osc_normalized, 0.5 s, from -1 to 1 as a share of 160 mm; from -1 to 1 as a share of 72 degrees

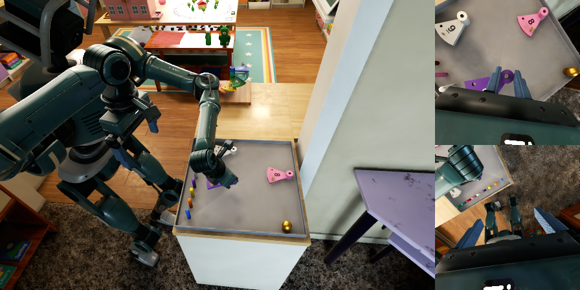R 332 -120 390, 0 0 -100, 0 -100 0, 110. L 509 43 108, 26 43 -86, 85 -53 0, 27. Base. Camera 658 -411 801, -27 62 -74, 94 35 -4

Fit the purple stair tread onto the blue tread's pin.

[0.000, 0.000, 0.000, 0.000, 0.000, 0.000, -1.00, -0.195, 0.619, 0.312, -0.003, 0.005, -0.254, 0.97, 0.000, 0.000, 0.000]
